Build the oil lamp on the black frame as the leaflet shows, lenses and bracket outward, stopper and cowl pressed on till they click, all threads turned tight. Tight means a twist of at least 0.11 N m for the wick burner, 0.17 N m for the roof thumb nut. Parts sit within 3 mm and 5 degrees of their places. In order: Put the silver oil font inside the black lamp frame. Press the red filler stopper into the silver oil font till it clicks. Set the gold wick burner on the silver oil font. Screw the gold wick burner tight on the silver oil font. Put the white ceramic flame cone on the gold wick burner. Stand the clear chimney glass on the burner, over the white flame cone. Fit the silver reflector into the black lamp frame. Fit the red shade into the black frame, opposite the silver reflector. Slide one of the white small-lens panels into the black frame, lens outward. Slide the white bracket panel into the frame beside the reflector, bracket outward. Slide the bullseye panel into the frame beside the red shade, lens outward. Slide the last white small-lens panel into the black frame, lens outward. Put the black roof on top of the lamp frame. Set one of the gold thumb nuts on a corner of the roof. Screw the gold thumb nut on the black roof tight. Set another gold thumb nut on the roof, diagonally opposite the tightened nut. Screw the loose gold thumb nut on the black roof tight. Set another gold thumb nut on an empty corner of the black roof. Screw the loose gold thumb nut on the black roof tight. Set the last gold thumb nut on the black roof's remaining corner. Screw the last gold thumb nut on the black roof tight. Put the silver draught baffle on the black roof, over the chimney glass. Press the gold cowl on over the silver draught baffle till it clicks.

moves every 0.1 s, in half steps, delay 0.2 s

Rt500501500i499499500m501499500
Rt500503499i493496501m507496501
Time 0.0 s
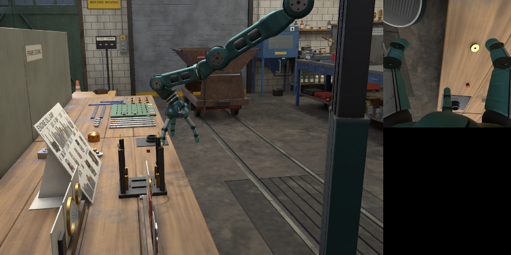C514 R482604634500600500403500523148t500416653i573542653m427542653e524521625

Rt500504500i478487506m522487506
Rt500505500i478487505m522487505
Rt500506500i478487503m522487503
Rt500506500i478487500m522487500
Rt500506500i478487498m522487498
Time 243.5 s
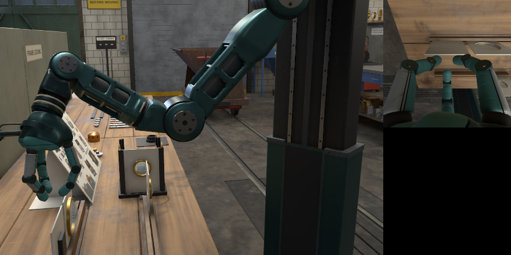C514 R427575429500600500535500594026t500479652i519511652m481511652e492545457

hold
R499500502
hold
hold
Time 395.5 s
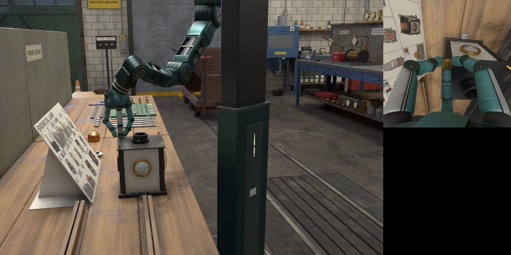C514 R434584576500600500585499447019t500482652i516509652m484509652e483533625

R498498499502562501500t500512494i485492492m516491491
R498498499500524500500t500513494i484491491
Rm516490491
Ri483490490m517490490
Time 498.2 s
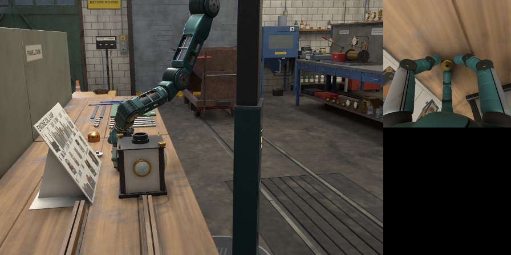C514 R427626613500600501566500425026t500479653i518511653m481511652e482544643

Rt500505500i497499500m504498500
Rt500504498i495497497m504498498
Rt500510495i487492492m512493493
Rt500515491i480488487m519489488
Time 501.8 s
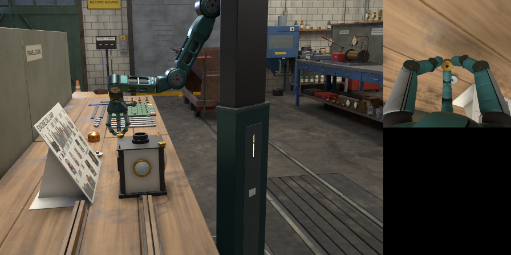C514 R414608684500600500510500401019t500482652i515509652m484509652e480546679

B500500433
B500500439
B500500446
B500500453
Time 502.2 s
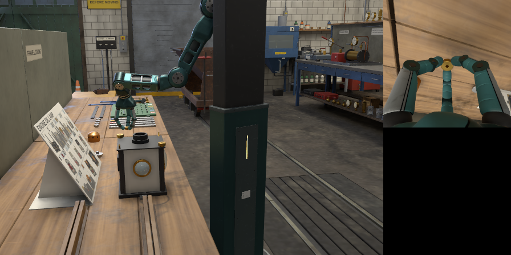C514 R420608712500600500486500401019t500482652i515509652m484509652e484546690

B500500461
B500500470
R499500497 B500500480
B500500490
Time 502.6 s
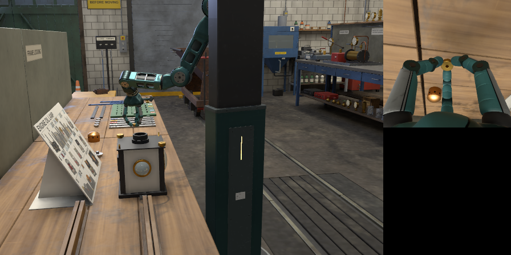C514 R427608725500600500474500403019t500482652i515509652m484509652e486546695

B498500497
B492500500
B484500500
B476500499
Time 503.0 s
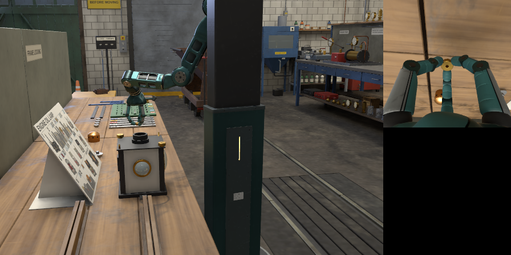C514 R428608726500600500472500404019t500482652i515509652m484509652e487546695

B468500498
B460500497
B453500496
B447500496
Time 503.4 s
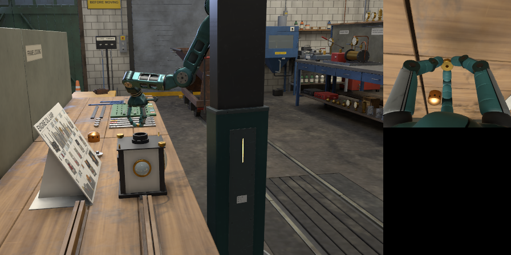C514 R433608713501600500472500404019t500482652i515509652m484509652e492546682

B442500496
B438500495
B435500494
B432501495
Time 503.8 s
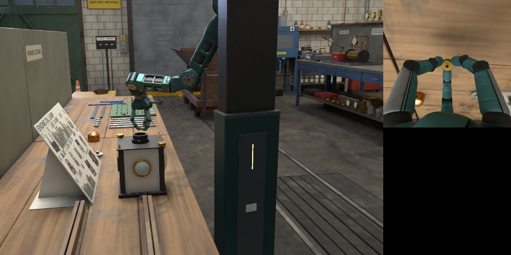C514 R442608691500600500471500404019t500482652i515509652m484509652e500546659

B430501495
B430500496
B431500497
B433500495
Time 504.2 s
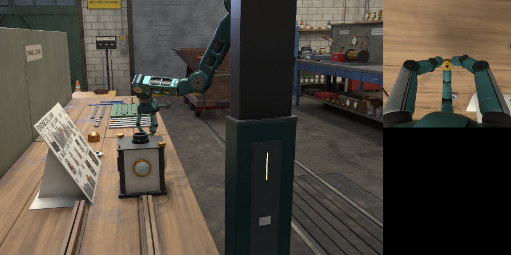C514 R451608667500600500469500405019t500482652i515509652m484509652e510546630

B436500495
B440500495
B444500495
B450500496
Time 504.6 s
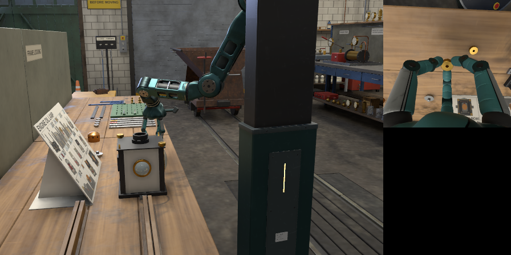C514 R461608637500600501468501405019t500482652i515509652m484509652e519546604

B457500497
B463500497
B471500498
B479500499
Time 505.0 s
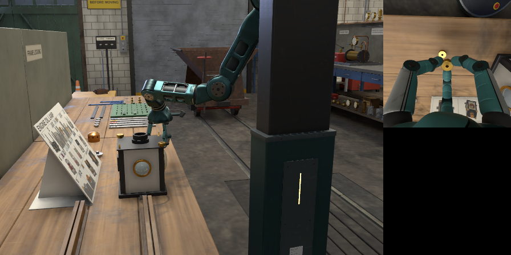C514 R468607619500600501467501406019t500482652i515509652m484509652e525546585

B487500499
hold
hold
hold
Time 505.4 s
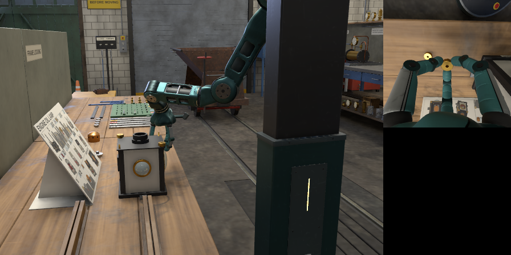C514 R470607613500600501467501406019t500482652i515509652m484509652e527546579

hold
hold
hold
hold
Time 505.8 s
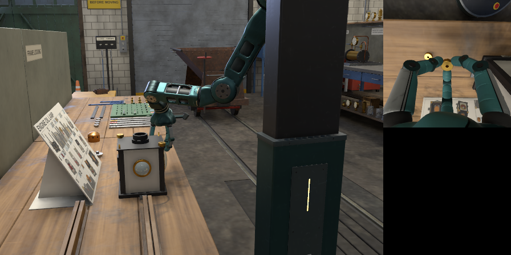C514 R470608614500600500467500406019t500482652i515509652m484509652e527546580

hold
hold
R497460492500494500500
R490422478500482500500
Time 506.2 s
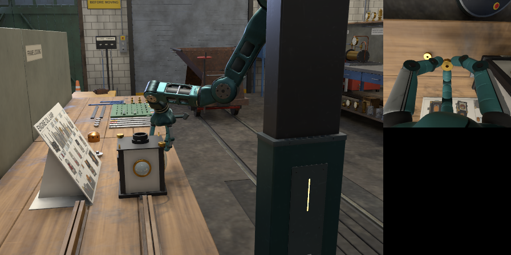C514 R470608614500600500467500406019t500482652i515509652m484509652e527546580

R477410448500458500500t500511495m514491492
R466416419498436499500t500513494i484490491m516490491
R458422403498422499500t500514493i482489489m518489489
R454430396500416500500t500515493i481489489m519488489
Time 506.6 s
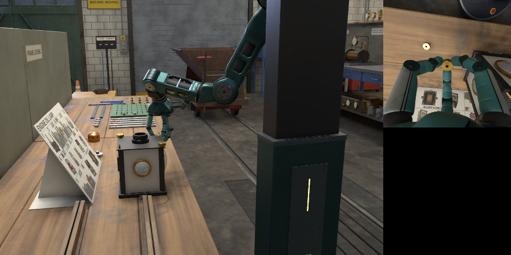C514 R466592606500600500489500401019t500482652i515509652m484509652e528547575

R451438393500414500500
R450446390498412499500m519488489
R449456388498410499500
R448466385497408501500
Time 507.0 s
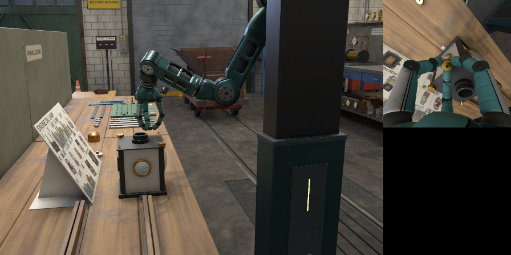C514 R456577582501600501551500414018t500483652i515509652m484509651e525546567

R445476382497408501500
R447488382497412501500
R457510404497428501500
R468528429497448501500
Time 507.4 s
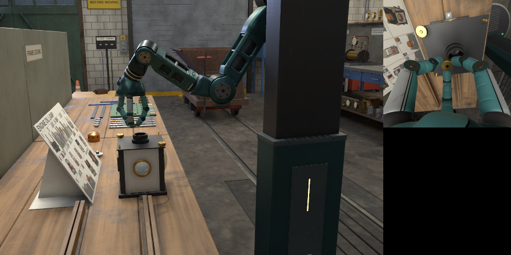C514 R445570556501600501594500467018t500483652i515509652m484509651e519542560

R484524462497472501500
hold
R501502503t500512494i484490491m516490491
Rt500510496i487492493m513492493
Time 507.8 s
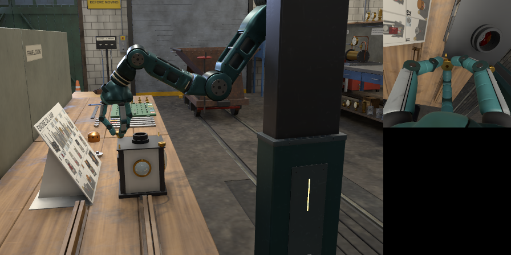C514 R440574543500600501600500499018t500483652i515509652m484509651e517540558

Rm513492493
Rm513491493
R498506499t500511495m513492493
R499518497
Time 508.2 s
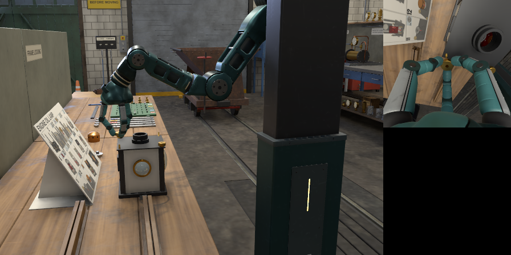C514 R440574544500600500600500499019t500482652i515509652m484509652e517540558

R501524498
R501524498
R498522499
R500520500
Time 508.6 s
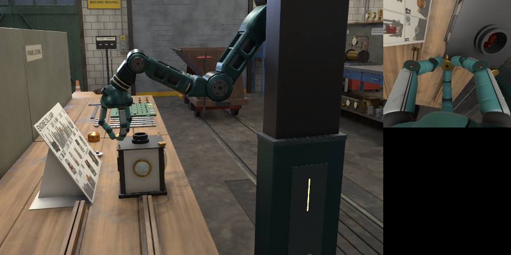C514 R440578543500600500600500499019t500482652i515509652m484509652e518541558

R500514500
hold
hold
R502500501
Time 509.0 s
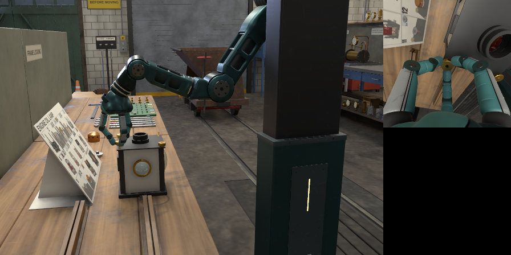C514 R439582543500600500600500499019t500482652i515509652m484509652e519542558

hold
R500502500
R500504500500504500500
R500506500500518500500i487492493m513491493
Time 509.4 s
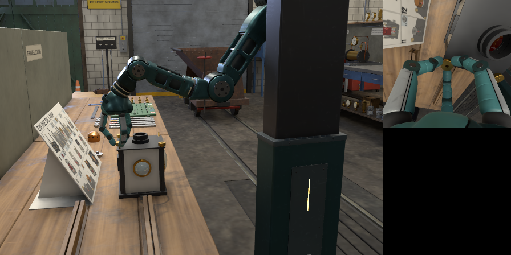C514 R440582543500600500600500499019t500482652i515509652m484509652e519542558

R500506500500534500500i487492493m513491493
R500504500500556500500i487492493m513491493
R502502501500584500500i487492493m513491493
R500502500500604500500t500512495i486491493m514490492
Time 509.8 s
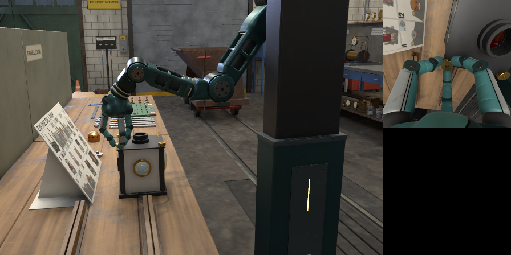C514 R440583543500600500598500480019t500482652i515509652m484509652e518541556

R500502500501610498500t500513493i484490491m516489490
R501500498501610498500t500515493i482489490m518488489
R501500498500610500500t500515492i481488489m519488488
R499500497500610500500i481488489m518488489
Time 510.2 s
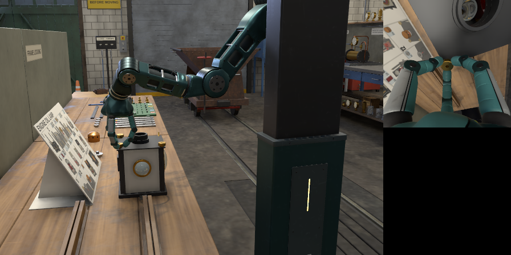C514 R440583543500600499556499417019t500483652i515509652m484509652e510533550

R499500497500610500500i481488489m518488489
R500500500501586498500i481488489m518488489
R500500500501542498500i481488489m518488489
Rt500513494i484490491m516489491
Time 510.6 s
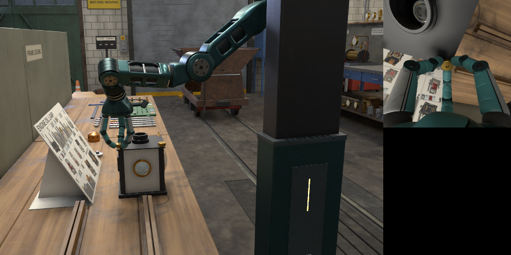C514 R440583543500600500472500404018t500483652i515509652m484509651e497518547

Rt500510495i487492493m512491493
Rt500512495i485490492m514490492
R500500500500498500500t500506497i492495496m508495496
R498500499500494500500t500501500i499500500m501500500
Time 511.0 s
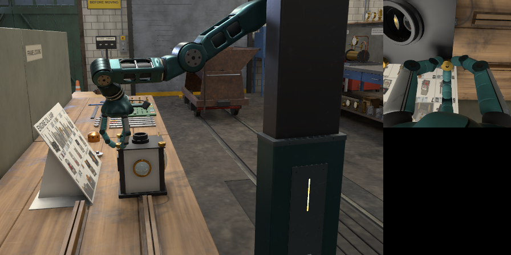C514 R440583543500600500468500405019t500483652i515509652m484509652e496516547

R498500499500488500500t500499500i501500500m499500500
R500500500500484500500t500499500i501501500m499501500
R500500500499466502500t500498499i501501499m498501499
R498500499499434502500t500498499i502501499m498501499
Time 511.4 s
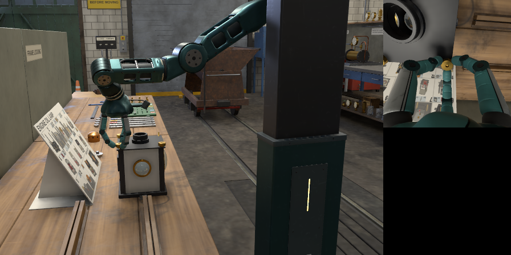C514 R440583543500600500475500403023t500480652i517510653m483510652e497518547

R498500499500412500500t500497500i502501500m498501500
R500498500500406500500t500499500m499500500
R502500501500406500500
R501500503500406500500i501501500
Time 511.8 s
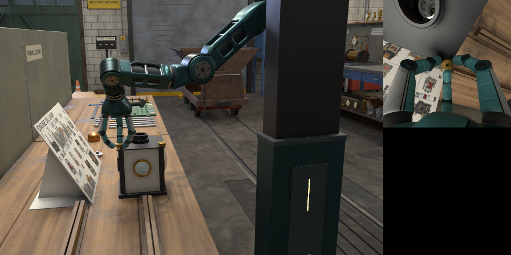C514 R439583543500600500534499406027t500478652i519511652m481511651e507530549

R501500503499406502500t500499500m499501501
R502500501499406502500
R502500501500406500500
R499500502500406500500t500499501
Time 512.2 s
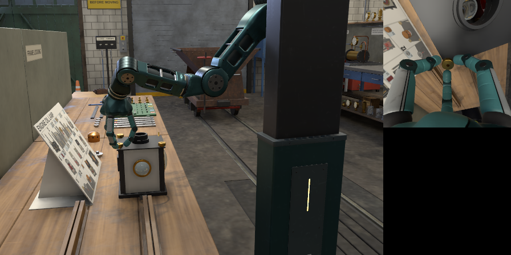C514 R439583543500600500587499451029t500477652i520512652m480511652e516539554

R499500502499428502500
R499500502499464502500
hold
hold
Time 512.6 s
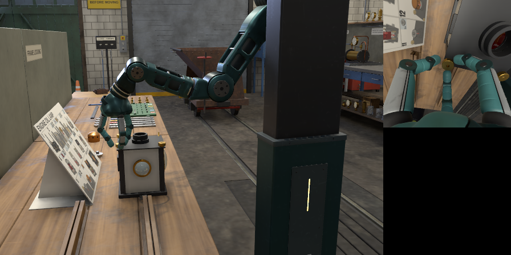C514 R439583543500600500600500500030t500476653i520512652m480512652e519542558

R503502499500506500500t500504500i498499500m502499500
R503502499500510500500t500506500i496498500m504498500
R502500501500512500500i496498500
R502500501500522500500t500503499i496498499m503498499
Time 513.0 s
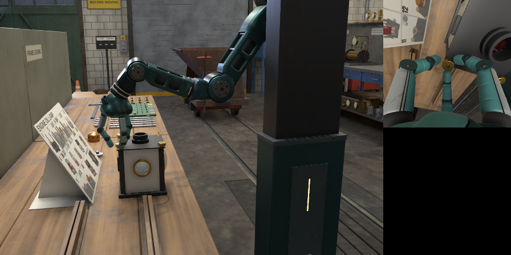C514 R439583543500600500600500498027t500478653i519511652m481511652e519542558

R502500501501560498500t500507497i491495496m509495496
R500500500501598498500t500509495i489494494m511494494
R498500499500614500500t500509496i491495495m510494495
R499498497500616500500t500509496i490494495m511494495
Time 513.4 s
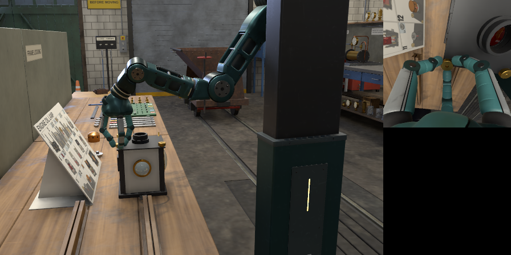C514 R440583543501600500594499465020t500482652i516509652m484509652e517539555

R499498497500618500500t500512494i486492492m515491492
R498498499502618501500t500514493i484491491m516490491
R498498499501618498500
R498498499501608498500i484490491m516490491
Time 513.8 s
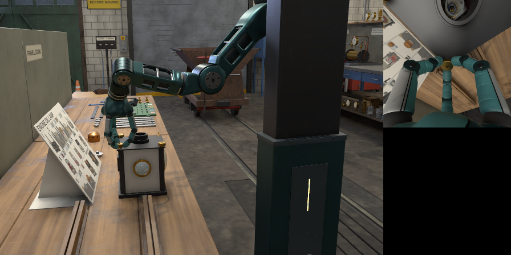C514 R440584543500600499532499405019t500483652i516509651m485509651e506529548

R498496499501566498500
R500496500500524500500
hold
R500498500498500499500
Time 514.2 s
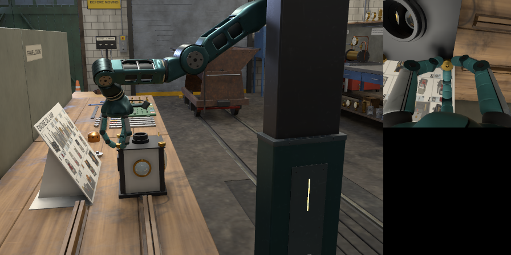C514 R440584543500600501470501405018t500483652i516509652m485509651e497517547

hold
hold
hold
hold
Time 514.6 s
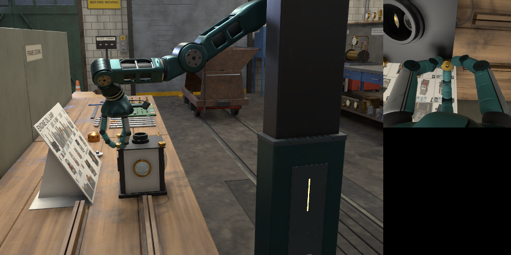C514 R440584543500600500470500405018t500483652i515509651m485509651e496517547

R498498499500496500500t500507497i492495496m508495496
R498496499500492500500t500499500i499500500m501500500
R498496499500486500500i501500500m499500500
R500498500499476502500t500499500i501501500m499501500
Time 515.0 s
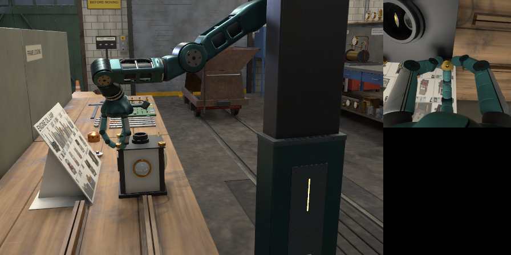C514 R440583543500600500472500404020t500482652i516509652m484509652e496517547

R500500500499440502500t500499499i501501499m498501499
R501502498500404500500t500498499i501501499m497501500
R503502499500386500500
R504500502500382500500t500499500
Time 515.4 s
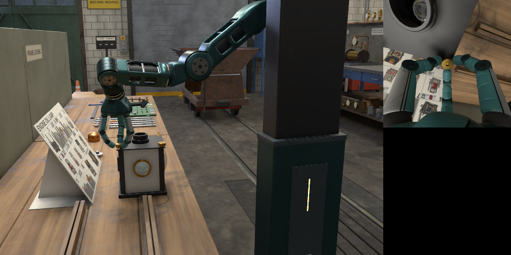C514 R439583542500600499527499404026t500479652i519511652m482510651e504527548

R503500503500384500500
R501500503499384502500
R501502503499382502500t500499501i501501501m499501501
R501500503501392503500t500498501
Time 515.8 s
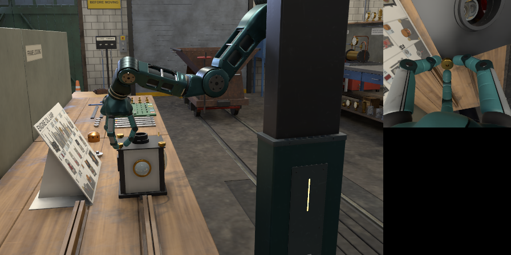C514 R439583543501600500592499461027t500478652i519511651m481511652e516539554

R499500502501432503500
Rm499501500
hold
R501500498498500499500i501500500
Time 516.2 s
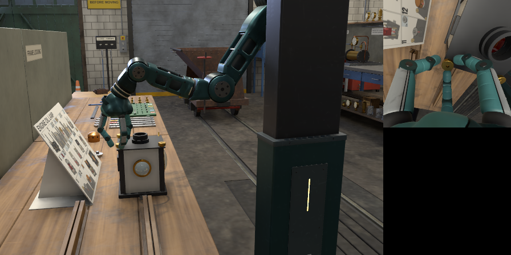C514 R439583543499600500600501501030t500476653i520512652m480511653e519542558

hold
hold
R501500503500504500500t500503500i498499500m502499500
R501500503501508498500t500505500i496498500m504498500
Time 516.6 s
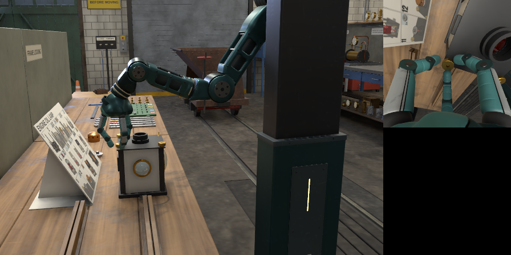C514 R439583543500600500600500501031t500476653i520512652m479512652e519542558

R500500500501514498500t500505500i496498500m504498500
R501500498500524500500t500502499i497498499m503498499
R501500498500560500500t500506497i492496496m508495496
R500500500500596500500t500510495i487493493m513492493
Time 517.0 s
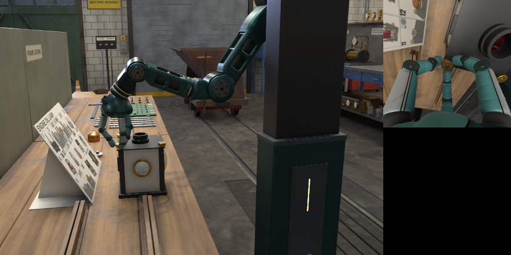C514 R440583543500600500599500483022t500481652i517510652m482510652e519541558

R500500500500614500500t500508496i491495495m510494495
R498500499500618500500t500508496i490494494m511494494
R498498499503616499500t500510496i488493494m513493494
R498498499503616499500t500511495i486492492m514492492
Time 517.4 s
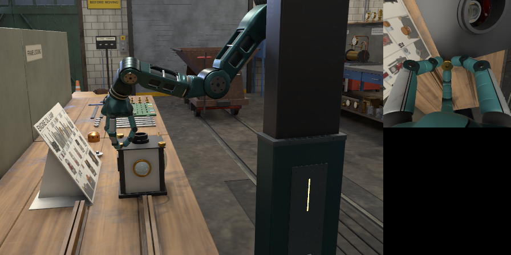C514 R440584543500600499561499421019t500482651i516509651m484509651e512535551

R498498499500616500500t500512494i484491491m516491491
R498498499500610500500
R500498500501568498500
R499496502501524498500
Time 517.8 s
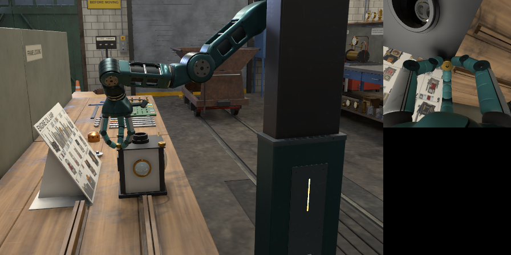C514 R440584543500600501474501403018t500483651i515509651m485509651e498520547

R499496502498504499500
hold
hold
R500498500500496500500t500509496i488492494m511493494
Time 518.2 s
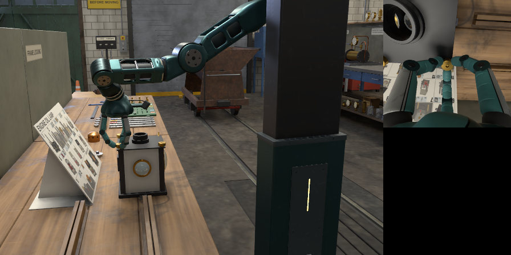C514 R440584543500600501470501405018t500483651i515509651m485509651e496517547

R500498500500492500500t500503499i496497498m504498498
R500498500500486500500t500499500i501500500m499500500
R499498502499476502500t500499500
R498498499497440501500t500498500i501501500m499501500
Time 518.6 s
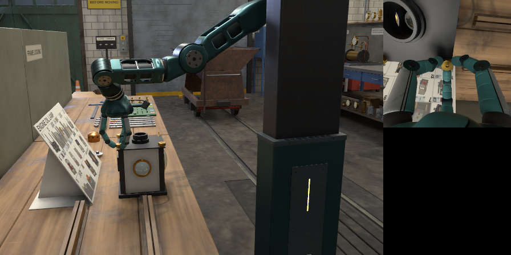C514 R440583543500600501478501403022t500481652i517510652m483510651e497518547

R500500500498404499500
R502502501500386500500t500499499i500500499
R504502502502382501500
R504500502502384501500
